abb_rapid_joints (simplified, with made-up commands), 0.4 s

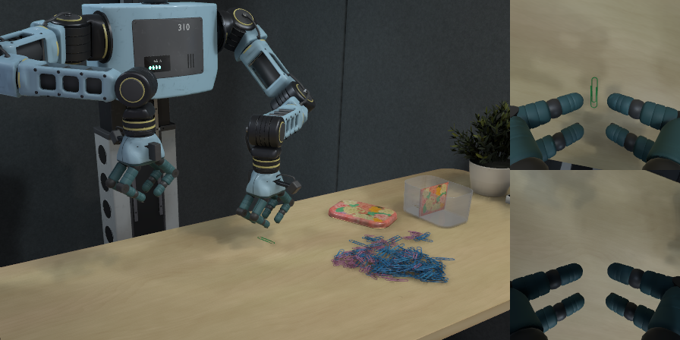R joints 79 62 -87 112 -98 85 130, 439 -251 155, 0 0 -100, -17 99 0, 22, tips 19 -19 109, 19 19 109, -19 19 109, -19 -19 109. L joints 47 12 -63 80 -134 94 -24, 468 28 36, 0 0 -100, 17 -99 0, 21, tips 19 19 109, 19 -19 109, -19 -19 109, -19 19 109. Torso joints 693. Camera 1370 -702 554, -75 58 -32, 61 79 1
T_ROB_R: MoveAbsJ [78.5,62.3,-86.6,112.2,-97.5,85.5,130.2], v10, fine, tool0;
T_ROB_R: g_MoveTo 22.3;
T_ROB_R: Set_thumb [18.6,-19.0,108.7];
T_ROB_R: Set_index [18.6,19.4,109.0];
T_ROB_R: Set_middle [-18.6,19.0,109.0];
T_ROB_R: Set_ring [-18.6,-19.2,109.3];
T_ROB_L: MoveAbsJ [46.6,12.1,-63.3,80.0,-134.4,94.4,-24.4], v10, fine, tool0;
T_ROB_L: g_MoveTo 21.4;
T_ROB_L: Set_thumb [18.6,18.9,109.0];
T_ROB_L: Set_index [18.6,-18.7,109.1];
T_ROB_L: Set_middle [-18.6,-19.3,108.9];
T_ROB_L: Set_ring [-18.6,19.4,108.8];
Set_torso [693.5];

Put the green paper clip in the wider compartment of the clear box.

T_ROB_R: Set_thumb [18.5,-19.0,108.3];
T_ROB_R: Set_index [18.6,19.6,108.4];
T_ROB_R: Set_middle [-18.6,18.4,108.4];
T_ROB_R: Set_ring [-18.6,-19.1,109.3];
T_ROB_L: MoveAbsJ [44.9,10.9,-65.5,74.0,-135.9,88.5,-26.8], v100, fine, tool0;
T_ROB_L: g_MoveTo 21.2;
T_ROB_L: Set_thumb [18.6,18.5,109.3];
T_ROB_L: Set_index [18.6,-18.3,109.3];
T_ROB_L: Set_middle [-18.6,-19.5,108.6];
T_ROB_L: Set_ring [-18.6,19.4,108.7];
